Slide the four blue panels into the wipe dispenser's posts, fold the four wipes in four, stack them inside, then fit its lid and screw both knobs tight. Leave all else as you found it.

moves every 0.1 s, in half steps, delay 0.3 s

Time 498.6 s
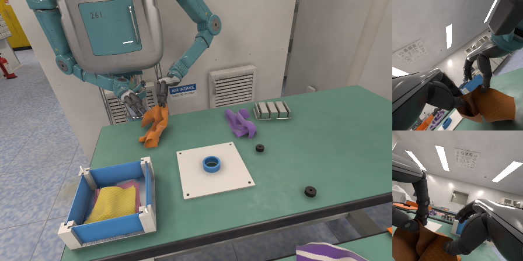C535 R440601428559560446500433426059t515510624i521584625m504584625e348568499 L456600443484571431516571569000t514460625i519449625m504450625e510549540

R498488492496496507500 L502502501
R499492494497498505500
R498494496498500503500
hold
hold
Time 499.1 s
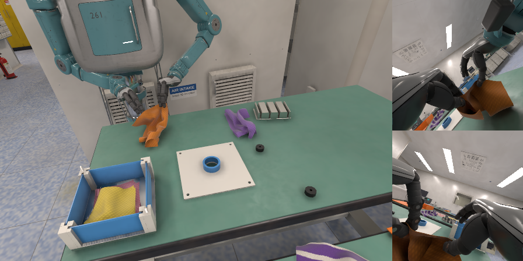C535 R439598426557562446508430429059t515510624i521584625m504584625e347568500 L456601443484571431516570569000t514460625i519449625m504450625e510549540

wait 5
R502502501501498503500t500507500i500495500m500495500
R502504504
R502504504i500495500m500495500
R502504504t500504500i500495500m500495500
R501502503t500503500i500495500m500495500
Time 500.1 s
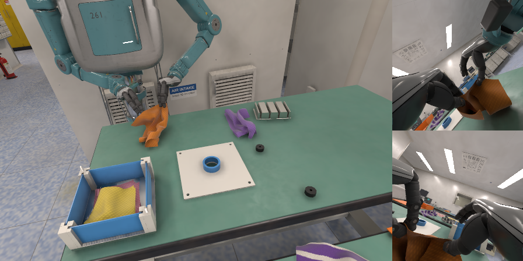C535 R439597426556563446510430429057t515511624i521583625m504583625e347568500 L456601443484571431516570569000t514460625i519449625m504450625e510549540

R501504503t500503500i500495500m500495500
Rt500503500i500495500m500495500
R499504502t500503500i500495500m500495500
Rt500503500i500495500m500495500
R501504503t499504500i500495500m500495500
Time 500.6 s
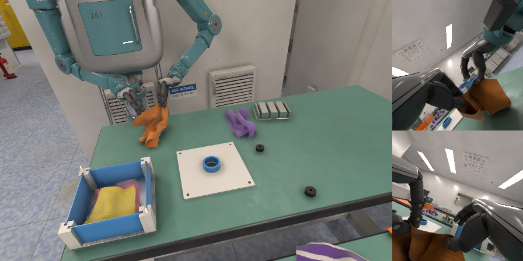C535 R440598427556563446511430429042t516518624i521575625m504575625e347567500 L456601443484571431516570569000t514460625i519449625m504450625e510549540

R501504503i500495500m500495500
R501504503t500504500i500495500m500495500
R501504503t500504500i500494500m500495500
R501504503t500504500i500494500m500495500
R501502503t500504500i500494500m500495500
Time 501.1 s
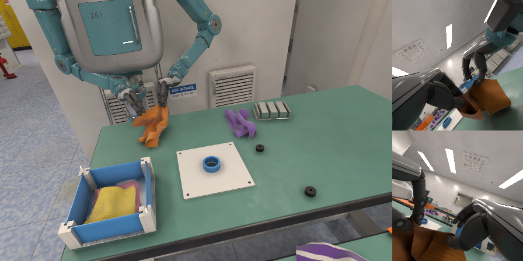C535 R440599427556563446510430429029t515523624i521567626m504567625e347568500 L456601443484571431516570569000t514460625i519449625m504450625e510549540

R501502503t500504500i500494500m500495500
R501504503t500504500i500494500m500494500
R501504503t500505500i500494500m500494500
R501504503t500505500i500494500m500494500
R501504503t500505500i500494499m500494500
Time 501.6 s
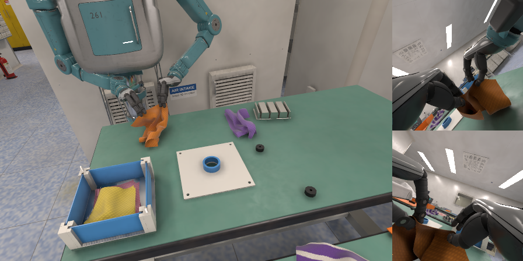C535 R440600428556563446511430429016t515528624i521559626m504560626e347568500 L456601443484571431516570569000t514460625i519449625m504450625e510549540

R501504503t500505500i500493498m500494499
Rt500505500m500494499
Rt500505500m500496500
Rt500506499
Rt500507499
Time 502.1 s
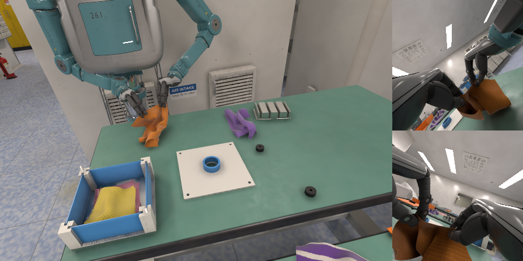C535 R440601429556563446511430429000t515535624i521549625m504551626e347568499 L456601443484571431516570569000t514460625i519449625m504450625e510549540

Rt500504499i499500500
Rt501510497i499495498m500496498
Rt501517494i498490496m501494497
Rt502521492i498487495m501493496
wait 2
Rt503521492i501488495
hold
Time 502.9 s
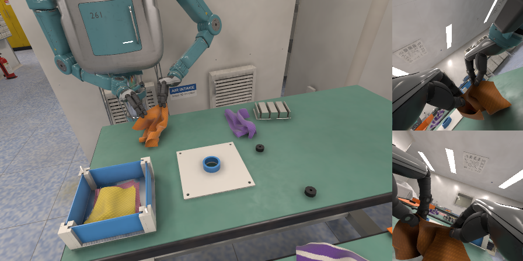C535 R440601429556563446511430429000t514537625i519549625m504547625e347568499 L456601443484571431516570569000t514460625i519449625m504450625e510549540

hold
hold
hold
hold
hold
hold
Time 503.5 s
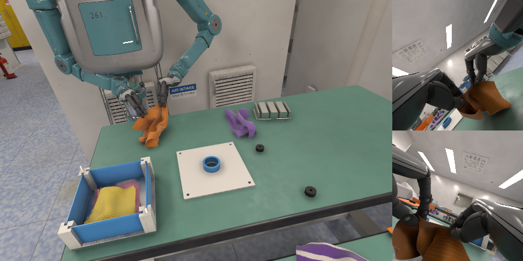C535 R440601429556563446511430429000t515537625i522549625m504546625e347568500 L456601443484571431516571569000t514460625i519449625m504450625e510549540

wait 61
R497496501502498501500 L498496499502500501500
R494490498503498502500 L496488495504500500500
R488480497506496506500 L493480493509500501500
R484470495508496510500e490496530 L490472489512500500500
R480460494510494511500e483496520 L486462484513498501500
R479452491510492511500e466498490 L484456480515498503500
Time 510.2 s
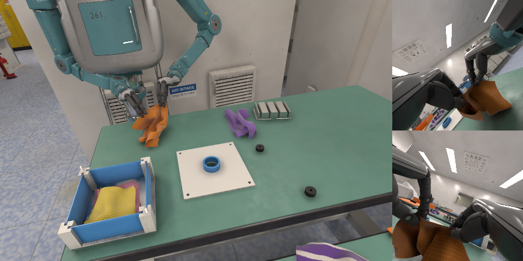C535 R439600429556564447512431428000t515538625i522549625m504546625e346567501 L456599443484572432516570570000t514460625i519449625m504450625e510549541

R477452492511492512500e448500455 L483454479517500504500
R477456492513492513500 L481458481518500502500
R476458494515492514500 L479460481519500500500
R474458493515492514500 L475460484519502500500
R471460493515490514500 L473462483522502500500
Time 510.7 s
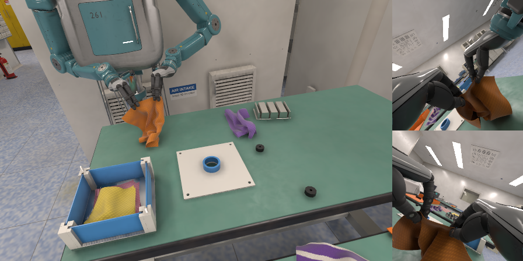C535 R434590427552574456522439424000t515538625i522549625m504546625e339567500 L452590439483579442514561578000t514460625i519449625m504450625e511549539

R469462492515492514500 L470462483522502500500
R469462492516492515500 L469462482521502501500
R468462491517492514500 L469462485521502501500
R469462489517492514500 L469462485520500499500
R469462489516494515500 L469462482520502499500
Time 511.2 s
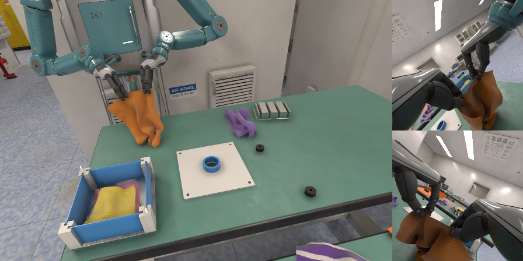C535 R426580426544585470535453419000t515538625i522549625m504546625e328564484 L445580434483589457515546588000t514460625i519449625m504450625e515550522

R468462491515494514500 L469462482522502500500
R469462492515494514500e488472442 L469462482521502501500
R467462493516494515500e490470441 L467462485519502500500
R466464494516494515500 L465464487520502499500
R464466496517494514500 L463466488523502498500
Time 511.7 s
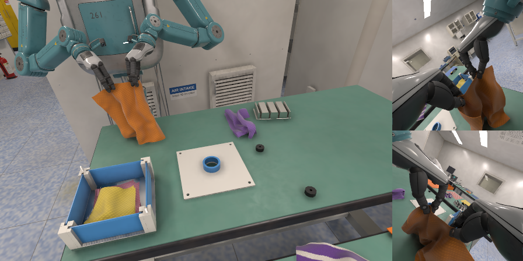C535 R418570424534593486545471416000t515538625i522549625m504547625e324559470 L437570431483595474516529595000t514460625i519449626m504450625e509554504

R466468497517494514500 L463468491522502500500
R468470498515496514500 L467470493519504500500
R471474500513498513500 L471474493517504499500
R481482500509498508500 L479482496513502499500
R488490500507498504500 L487488499507500500500
